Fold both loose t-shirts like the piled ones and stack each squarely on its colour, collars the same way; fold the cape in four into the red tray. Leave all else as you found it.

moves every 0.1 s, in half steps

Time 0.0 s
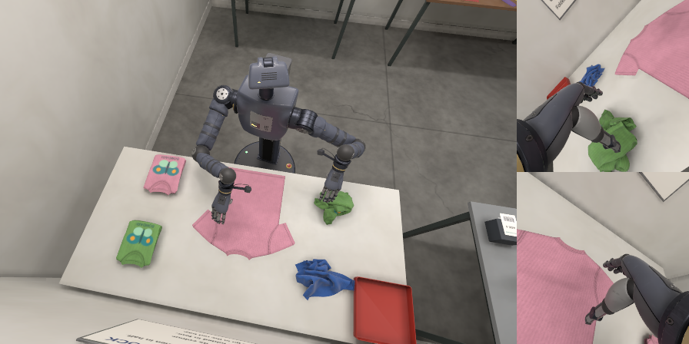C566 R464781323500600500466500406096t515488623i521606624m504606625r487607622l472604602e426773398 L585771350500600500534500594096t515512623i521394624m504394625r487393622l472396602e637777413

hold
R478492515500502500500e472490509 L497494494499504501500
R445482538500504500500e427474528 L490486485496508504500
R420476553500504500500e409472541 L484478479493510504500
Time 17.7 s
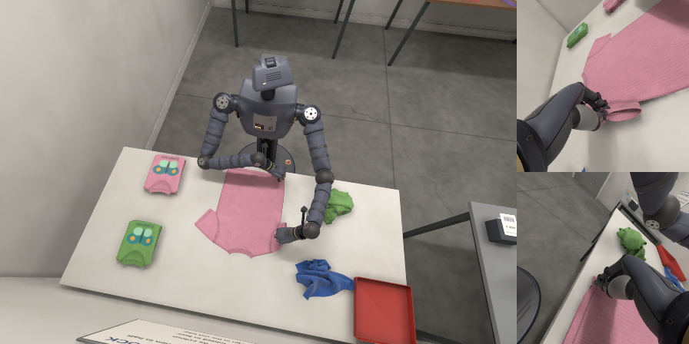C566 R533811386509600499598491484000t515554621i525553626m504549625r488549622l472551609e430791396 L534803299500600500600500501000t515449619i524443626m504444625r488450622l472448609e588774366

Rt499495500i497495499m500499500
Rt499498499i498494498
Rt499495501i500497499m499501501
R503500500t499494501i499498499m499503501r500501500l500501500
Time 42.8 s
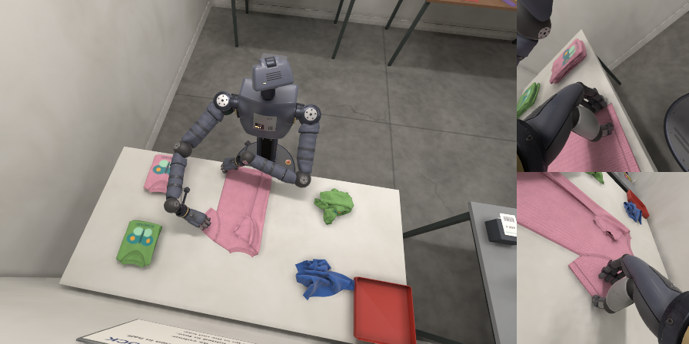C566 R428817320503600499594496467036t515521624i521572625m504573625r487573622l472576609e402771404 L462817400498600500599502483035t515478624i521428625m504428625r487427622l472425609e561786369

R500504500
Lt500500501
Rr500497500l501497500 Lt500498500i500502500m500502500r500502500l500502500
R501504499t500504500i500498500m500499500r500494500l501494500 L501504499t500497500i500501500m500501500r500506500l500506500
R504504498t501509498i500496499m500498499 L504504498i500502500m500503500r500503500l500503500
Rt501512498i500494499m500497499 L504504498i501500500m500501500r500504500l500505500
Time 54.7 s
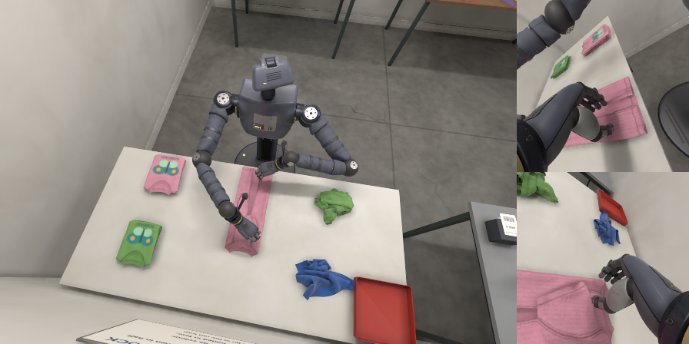C566 R495793301504600497581495442036t515522624i521573625m504574625r488574622l472576610e432760382 L512796382495600500599505510037t515478624i521427625m504426625r487426622l472424609e616767377

R483506484501506501500t500505499i500497499m500497499r500496500l500496500 L473506482499470499500t500495500i500503500m500502500r500504500l500504500
R485506483501506501500t500499500i500501500m500500501 L475508482500470500500t500502500i500499500m500499500
R488508483499506501500t500504500i500498500m500499500r500496500l501497500 L478510482500470500500t500496500i500502500m500501500r500503500l500503500
R488512483499508501500t500500501m500497501 L478512482500470497500t500499500i500503500m500503500
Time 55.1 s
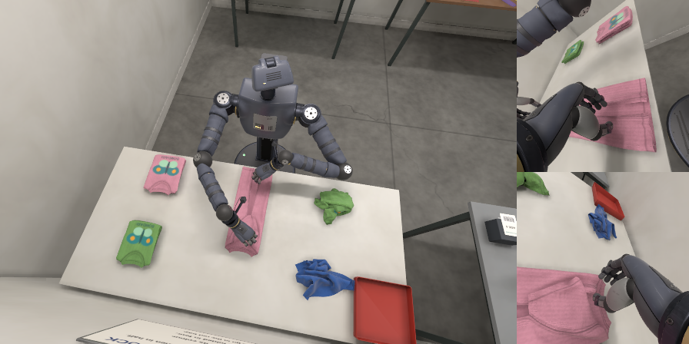C566 R491795297504600497578495438032t515524624i521571625m504573626r488570622l472572610e434759381 L507798377496600499595504532033t515476624i521428625m504426625r487430622l472428609e609769373

R485514483500508500500t500501500i500499500m500499499r500497500l500497500 L478514485500470497500t500497500i500504500m500505500r500504500l500503500
R487516485500506500500t500505499i500497500m500497499r500498500l500497500 L481516485500470500500t500498500i500505500m500505500l500503500
R488516486500506500500t500504500i500496500m500494500r500496500l500496500 L484516485500470500500t500497500i500505500m500505500r500504500l500504500
R491518486501506501500m500496500r500497500 L485518486499470499500t500497500m500505500
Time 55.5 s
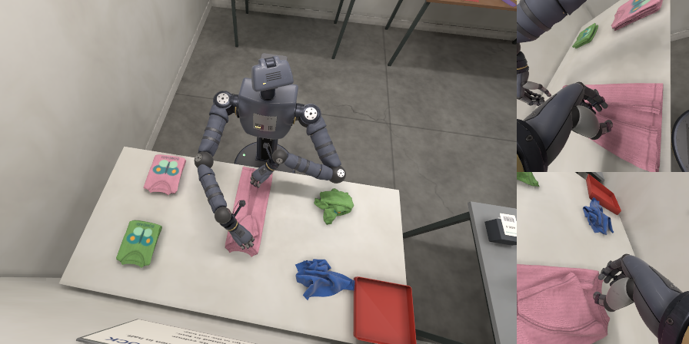C566 R488798294503600497575496434025t515529624i521568625m504569625r488567622l472568610e435760381 L503801374497600499585503553025t515473624i521434625m504432625r487434622l472432609e602773370

R490520485501508501500t500502500i500496500m500496500r500496500l500496500 L485520486500472497500t500499500i500501500m500501500r500503500l500504500
R491520486499508501500t500502500i500496500m500496500 L488520486501472499500t500494499i500503499m500501499
R491524486499506501500i500499500m500499500 L490522488500470500500t500501500i500501500m500501500
R494534486500508500500t500506499i500498500m500498500 L490530488499472499500t500497500i500502500m500502500e473518497
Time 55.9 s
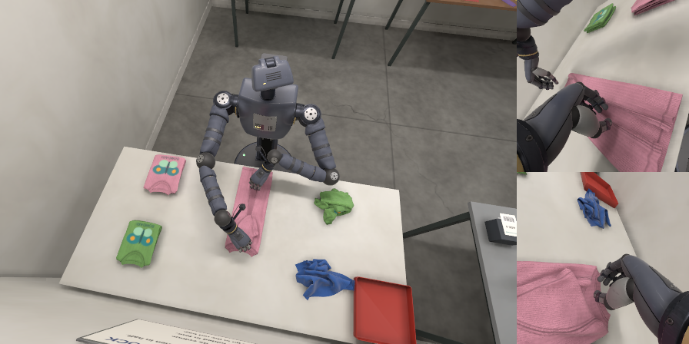C566 R486803291502600497572497430018t516531624i521564625m504564625r488563622l472565610e438761381 L500805371498600499571502570018t515469624i521437625m504434625r487437622l472436609e595778369

R494546486500510500500t499500500i500499500 L491538486499476499500t500495499i500503500m500503500
R495552487500512500500t500503499i500497499m500498499 L494540489500478500500t500501500i500499500m500499500
R495548490500512500500t500499500i500499500m500499500 L496538493500478500500t500497500i500502500m500501500
R498534496t500504499i500498500m500499500 L497528497t500502501i500499500m500501500
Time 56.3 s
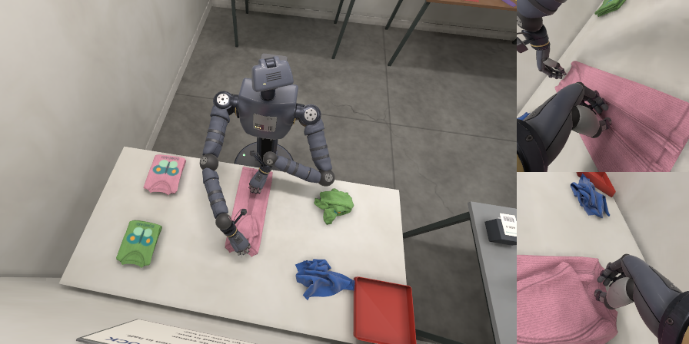C566 R485813288502600498566497425014t515533623i521562625m504563625r488563622l472564610e441765381 L498814368499600499558502581016t515468624i521437625m504436625r487437622l472436609e591783370

R500522500t501508498i500497499m500499500 L499518499500496500500t500498500i500502500m500501500
R500516500t500497501i500501500m500501500 L500514500t500494498i500504499m500502499r500505500l500505500
R500512500t499496502i500501501m500500501 L501512501t500501500i500500501m500501500r500501500l501500500
R500506500t499494502i500502501
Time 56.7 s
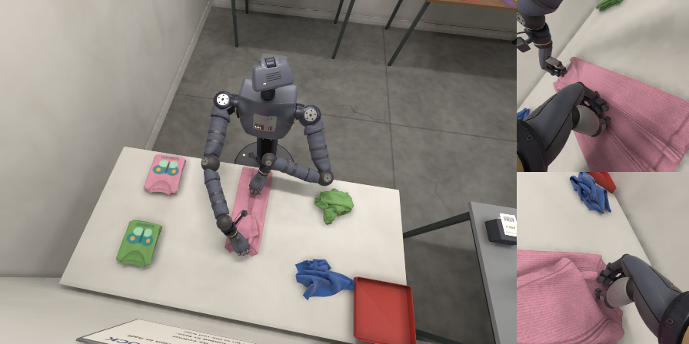C566 R485817288502600498565497424013t515534624i521562625m504563625r488563622l472564610e442767381 L498817368499600499557502582010t515464623i521440625m504438624r487440622l472438609e591785372

R500504500 L500504500i500497501m500500501r500498500
Rt500497501 Lt500503501r500498500
Lt500503501i500497500
Rt500496500 L500504500
Rt500496500 Li500497500
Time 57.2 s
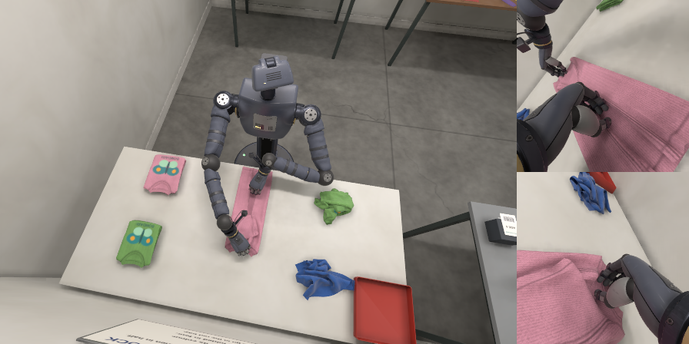C566 R485817288502600497565496424014t515533624i521562625m504562626r488563622l472564610e442767381 L498817368499600499557502582013t515467624i521439625m504438625r487437622l473436609e591785372

Lt499504501
R493506502500504500500t500496501 L503504500500504500500
R484504502501508501500 L508504497499508501500i500498501
R476504502501512501500 L513504495500510500500t499504502
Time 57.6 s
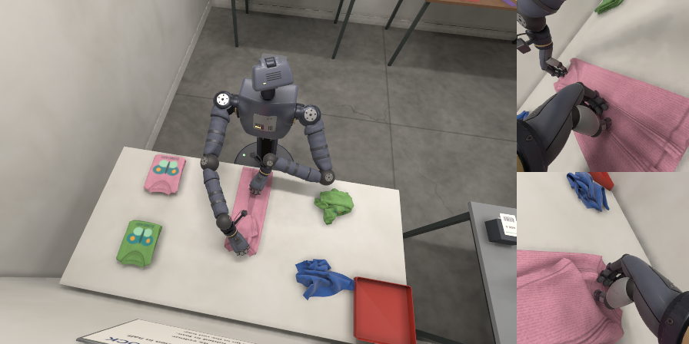C566 R483817288502600498562497422015t515532624i521562625m504562626r488563622l472564610e441767381 L499817368498600498560503580015t515467624i521437625m504438625r487437622l473436609e592784372

R473506502501514501500t499496501e471498508 L514504494500512500500
R470506505500514500500t499497501 L515504492500516500500t499505501
R468506505500516500500 L517506491500518500500
R466506507500518500500 L518506490500518500500i500501500
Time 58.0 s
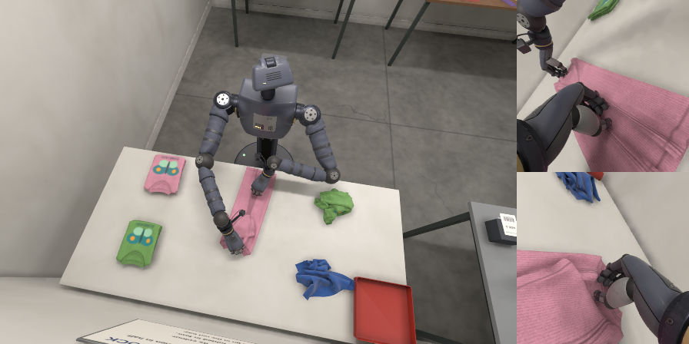C566 R478817289501600497553497415015t515531624i521562625m504562626r488563622l472564610e434767383 L502817367498600498568503573016t516468625i521436626m504438625r487437622l473436609e599782373

R465506508501518499500t499497501 L519506488500518500500
R463506510501520499500 L519506488501520499500i500502500
R462506511501522501500 L521506487501520499500
R461506515501522501500 L521504484500522500500
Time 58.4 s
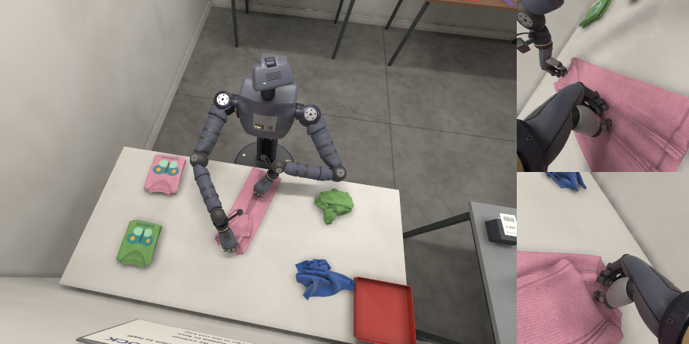C566 R470817291501600497539497408016t515531625i521562625m504562626r488563622l472564610e426768386 L506817364498600499578502562016t516469625i521438626m504438625r487437622l473436609e606778375

R459506517500522500500 L521504484500522500500i500500499e536474509
R469506512500516500500 L515504487500516500500t498503501e526478505
Rt498498500 L507504493500508500500
R496508502501502501500
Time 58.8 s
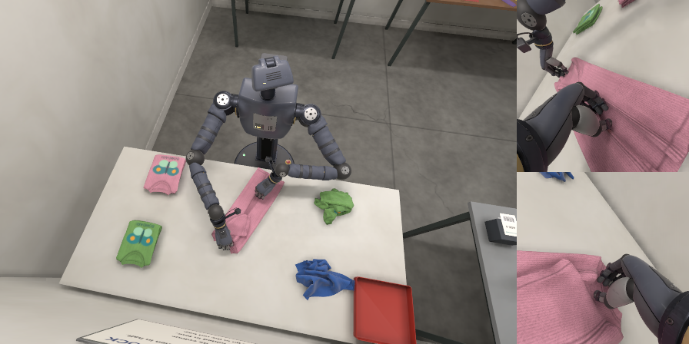C566 R465817293501600497531497405016t515531625i521562625m504562626r488563622l472564610e421769389 L508817362498600499584503554016t515470625i521438625m504438625r487437622l473436609e611774376

Lt498502500
Li500500501
R497506500 L501506499t498501500
R490506505500506500500t499498500 L505506494500504500500t499501500
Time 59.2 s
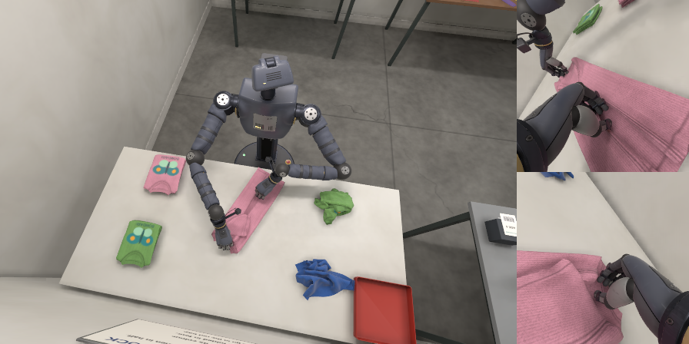C566 R465817293501600497530497405016t515531624i521562625m504562626r488563622l472564610e421768389 L508817362498600499584503554016t515470625i521438626m504438625r487437622l473436609e611774376

R475504512500514500500 L514504488500514500500
R465504519500522500500 L518504481500522500500t499501500
R461504524500526500500t499499501 L521504478500526500500
R461504527500526500500e464496521 L519504477500526500500
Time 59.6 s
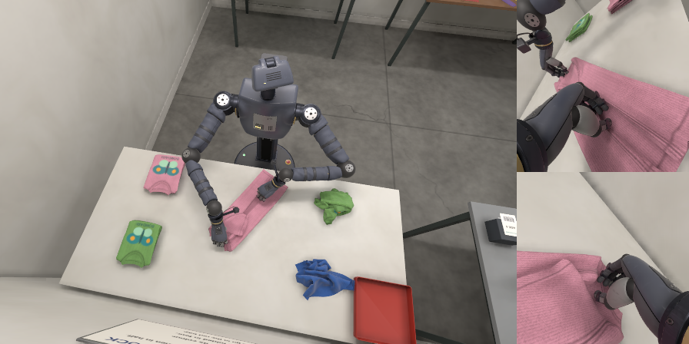C566 R458817298501600497514497401015t515531624i521562625m504562626r488563622l472564610e415769392 L512817359498600499592503540015t515469624i521438626m504438625r487437622l473436609e615770377

R460504528501526501500e465496522 L519504474500526500500i500499499
R461504529501526501500 L518504473500528500500
R464504532501528499500 L518504473500528500500
R467504535501528499500 L516502471500528500500
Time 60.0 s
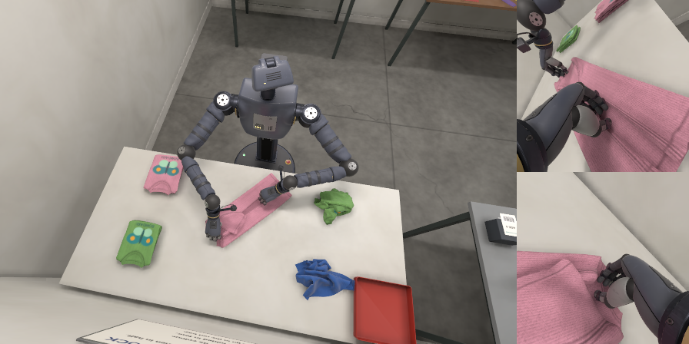C566 R451817304500600497494497400015t515532625i521562625m504562626r488563622l472564610e408769397 L515817353498600499598502521016t515469624i521437625m504438625r487437622l473436609e617767377

R469504536500526500500 L515502470500526500500i500500501
R471504536501526501500 L513502468500526500500
R473504538501528501500t500498500 L512502470500528500500t499501500
R474504539500528500500 L509502470500528500500
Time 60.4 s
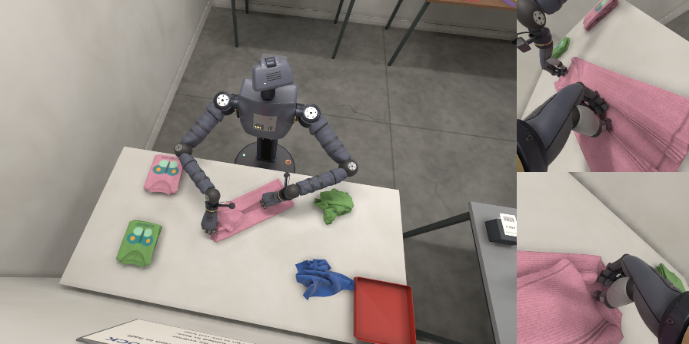C566 R445817312499600497475497403015t515532625i521562625m504562626r488563622l472564610e403770402 L518817347498600500600502501016t515469624i521438626m504438625r487437622l473436609e616765376

R477504539500526500500t500498500 L508502469500526500500
R480504539503526500500 L506502470500526500500
R483504539503526500500 L506502470501526501500
R486504539501524501500 L503502470501524501500
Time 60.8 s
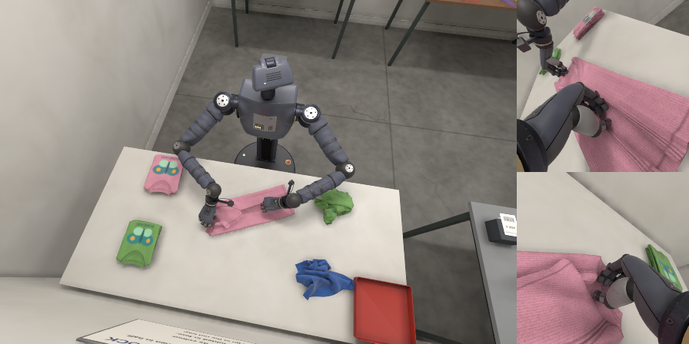C566 R441817320499600497457497410015t515531624i521562625m504562626r488563622l472564610e400772406 L519817341497600501598503482016t515469624i521438626m504438625r487437622l473436609e612766374

R486504539501524501500 L502502472500524500500
R488504539500522500500e489498512 L502502472499524499500i500501499
R491504536500522500500 L502502472500522500500t500501501
R493504534501522501500 L501502473500522500500
